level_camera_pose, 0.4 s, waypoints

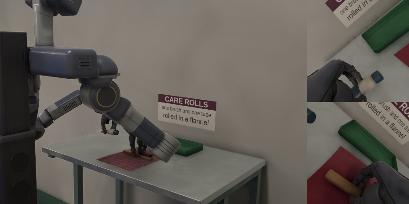R -61 500 1525, 0 100 0, 63 0 78, 17, tips 15 30 125, 24 62 125, 6 62 125, -10 43 56, -22 41 51. L -212 447 1706, 0 100 0, -64 0 -77, 27, tips 14 -24 124, 23 -66 125, 6 -67 125, -10 -43 56, -22 -42 51. Base. Camera 521, 0 17 99, 100 -2 0
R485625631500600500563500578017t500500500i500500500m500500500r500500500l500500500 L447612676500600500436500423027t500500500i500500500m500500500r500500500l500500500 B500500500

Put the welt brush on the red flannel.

R485626631500600500563500578003t501512496i499494498m499494498r500499500l500501500 L447612676500600500436500423012t500491498i500504499m501505498
